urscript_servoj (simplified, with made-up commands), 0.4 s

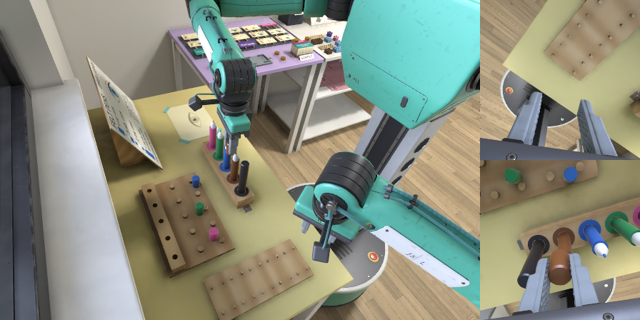R joints 79 39 -91 116 79 -86 88, 495 -131 186, 0 0 -100, -19 -98 -1, 22. L joints 55 44 -59 115 81 -105 91, 478 189 201, -17 -8 -98, 43 -90 0, 40. Torso joints 662. Base. Camera 812 344 733, -41 -55 -72, -85 53 8
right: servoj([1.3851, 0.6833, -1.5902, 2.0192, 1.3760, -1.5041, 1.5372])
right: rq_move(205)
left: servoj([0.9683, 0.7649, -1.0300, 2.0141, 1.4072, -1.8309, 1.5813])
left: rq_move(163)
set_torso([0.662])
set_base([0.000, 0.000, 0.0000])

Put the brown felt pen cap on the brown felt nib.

right: servoj([1.3915, 0.6936, -1.5919, 2.0731, 1.3786, -1.5145, 1.4690])
right: rq_move(255)
set_base([0.000, 0.000, 0.0001])
